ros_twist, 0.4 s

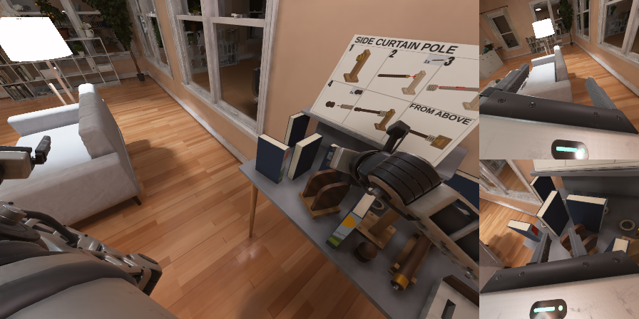R 540 -68 1051, 81 21 -55, 15 -98 -15, 36. L 175 622 1144, 55 83 -7, 74 -52 -43, 110. Base. Head 25 42. Camera 116 35 1353, 68 31 -67, 42 -91 0

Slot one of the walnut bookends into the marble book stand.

right_twist: {linear: {x: 0.034, y: 0.015, z: -0.054}, angular: {x: -0.09, y: 0.28, z: -0.66}}
right_gripper: {position: 0.036}
left_twist: {linear: {x: 0.000, y: 0.000, z: 0.000}, angular: {x: 0.00, y: 0.00, z: 0.00}}
left_gripper: {position: 0.110}
cmd_vel: {linear: {x: 0.000, y: 0.000}, angular: {z: 0.000}}
head: {pan: 0.00, tilt: 0.00}
